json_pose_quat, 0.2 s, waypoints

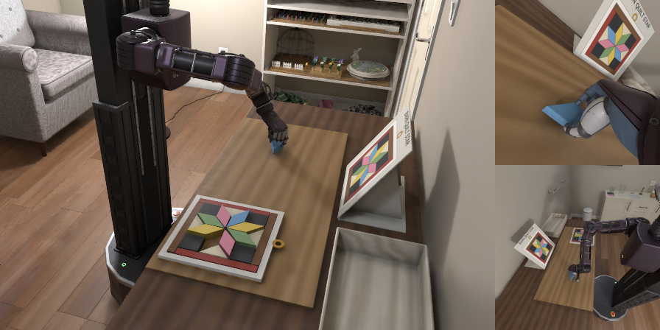R 421 140 44, 0 0 -100, 98 -22 0, 22, tips 12 14 104, 13 62 105, 6 37 58, -8 34 51, -18 33 46. Base. Camera 923 -1150 824, -36 76 -54, 89 45 3
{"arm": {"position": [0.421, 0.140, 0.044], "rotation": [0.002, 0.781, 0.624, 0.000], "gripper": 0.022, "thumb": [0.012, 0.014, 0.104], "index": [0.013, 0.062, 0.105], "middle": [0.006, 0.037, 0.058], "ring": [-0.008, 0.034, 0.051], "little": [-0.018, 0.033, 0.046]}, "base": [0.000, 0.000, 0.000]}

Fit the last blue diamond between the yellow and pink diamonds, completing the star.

{"arm": {"position": [0.422, 0.136, 0.066], "gripper": 0.007, "thumb": [0.013, 0.019, 0.104], "index": [0.013, 0.058, 0.105], "middle": [0.006, 0.037, 0.057], "ring": [-0.008, 0.035, 0.051]}}
